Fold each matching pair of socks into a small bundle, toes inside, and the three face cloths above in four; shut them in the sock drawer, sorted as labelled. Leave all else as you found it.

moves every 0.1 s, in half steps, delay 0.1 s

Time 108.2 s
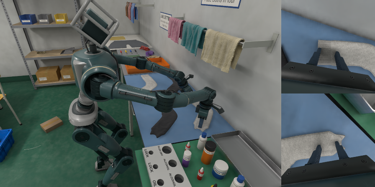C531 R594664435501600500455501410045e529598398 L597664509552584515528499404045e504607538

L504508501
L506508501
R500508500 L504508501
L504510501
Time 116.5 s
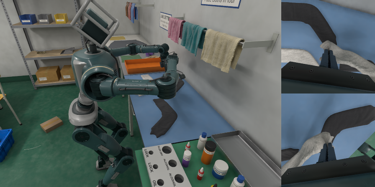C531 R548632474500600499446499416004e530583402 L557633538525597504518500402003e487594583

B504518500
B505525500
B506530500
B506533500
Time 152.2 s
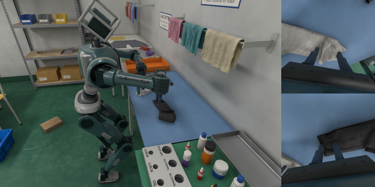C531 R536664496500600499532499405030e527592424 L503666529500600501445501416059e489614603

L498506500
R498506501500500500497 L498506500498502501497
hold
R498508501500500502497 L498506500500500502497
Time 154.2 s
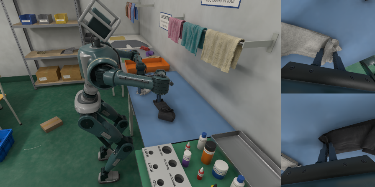C531 R536664496501600500532500405007e527592424 L503666530501600500445501416031e489614603

hold
L499506498500500502497
hold
L498506500498500501497
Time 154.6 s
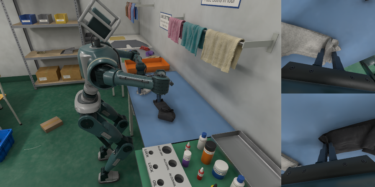C531 R536664496500600500532500405007e527592424 L503666529501600501445501416026e489614603

hold
L498508500500500502497
hold
L498506500500500502497
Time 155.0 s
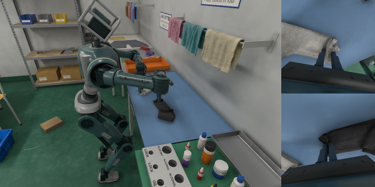C531 R536664496500600500532500405007e527592424 L503666530501600501445501416020e488614603

hold
L498506500500500502497
hold
L498508500500500502497
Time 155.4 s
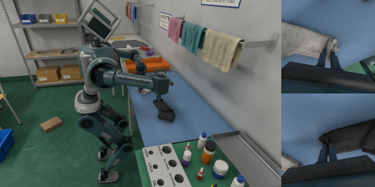C531 R536664496500600500532500405007e527592424 L503666530501600501445501416015e489614603

hold
L498506500498500501497
hold
L498508500500500502497
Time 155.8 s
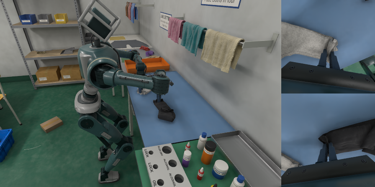C531 R536664496500600500532500405007e527592424 L503666530501600500445500416010e488614603

hold
hold
hold
L498506500
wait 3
L500508500
hold
hold
L498506500
hold
hold
R500498498 L500500500498500501500
R501490496503502503500 L500494502495500503500
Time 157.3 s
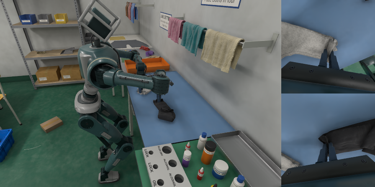C531 R536664496500600500532500405007e527592424 L503666530500600500445501416008e488614603

R504480493505502503500 L501488504495498505500
R504472491508502502500 L503480505493498504500
R505466489510502502500 L504476507493496504500
R505464487510504502500 L506474510492496506500
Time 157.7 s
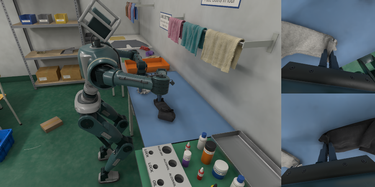C531 R536661495499600503531503405006e526591421 L503663530498600497446496416008e487613605

R507462481509504504500 L507474514490496506500
R509460478511504505500 L510472517488496507500
R511462472513504505500 L512472519488494507500
R512462468514506503500 L515472522488494507500
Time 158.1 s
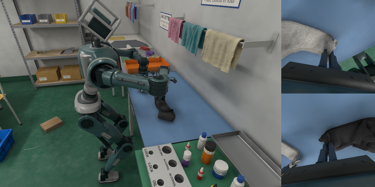C531 R537653491496599511528511405006e522588413 L505658533494599490449488415008e484611610

R513464462514506503497 L516474527488494507500
R516464459514506503500 L518476529488494507500
R516470452512506503500 L522480530488494505500
R516474450512506503500 L522482530488494505500
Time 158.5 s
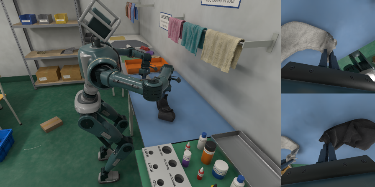C531 R540645483495598521524522405005e516588403 L508652538489598481454478414007e480610615

R514484452514506503500 L519488531488492507500
R514492452514508503507 L517494533488492507500
R512502449514508503500 L517502533488492505500
R509506447514508503500 L517506533486492505500
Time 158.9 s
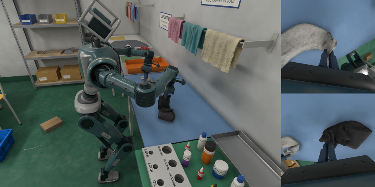C531 R543641473494595530519531407005e507589393 L512649545486595472459468414007e475609620

R507512446514506503500 L516510535486492505500
R507516446514506503500 L516512535486492505500
R507520446514508503500 L514516534486492505500
R504522450514508501500 L513518532486492505500
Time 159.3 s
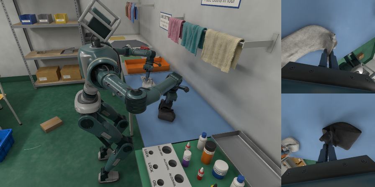C531 R545643462493591540514541410005e497591386 L516651552484591462465459416007e469611623

R502524455514506501500 L509518531486492505500
R504526460512506501500 L508520529488494505500
R502530466510506502500 L508522525491494504500
R501532471510506500500 L507524520491494504500
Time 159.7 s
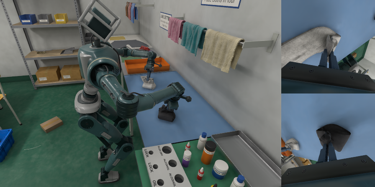C531 R546648453495587550509550414005e489592381 L518655558483586452472450418007e464613626

R501530478508504500500 L504524517491496502500
R500528482506504499500 L503522515493496502500
R499524485506502501500 L504518509496496501500
R498520489504502501500 L502514507496498501500
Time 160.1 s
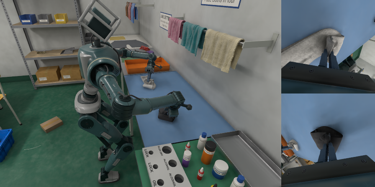C531 R546654448496583555506555417005e486593379 L519660562483583447475444421007e462615626

R499510494502502500500 L501508504
hold
hold
hold
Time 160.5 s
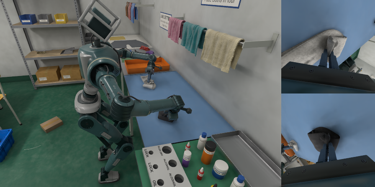C531 R546656446496582557505557418005e485594379 L519662563483582445476443422007e461616627

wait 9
R500504500
R500508498502500500500
R500510498
R500508498
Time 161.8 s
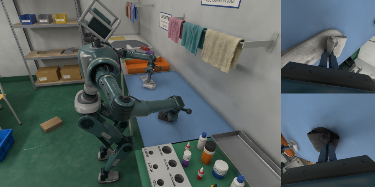C531 R546657446496582557505558418005e485594379 L519662563483582445476443422007e461616626

R500506498
hold
hold
hold
R500500500500500500517 L500500500500500500517
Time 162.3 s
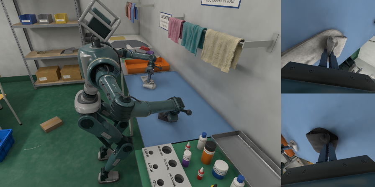C531 R546658446496582557505558418005e485594379 L519662563483582445476443422007e461616626

hold
hold
hold
hold
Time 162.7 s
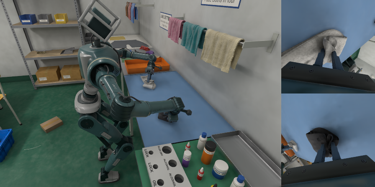C531 R546658446496582557505558418022e485594379 L519662563483582445476443422024e461616626

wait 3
R501490494 L502488507500498500500
R501478486498500500500 L505472514502496500500
R501466480497500497500 L509458523504494499500
R502462476494500499500 L509456529507494498500e497470512
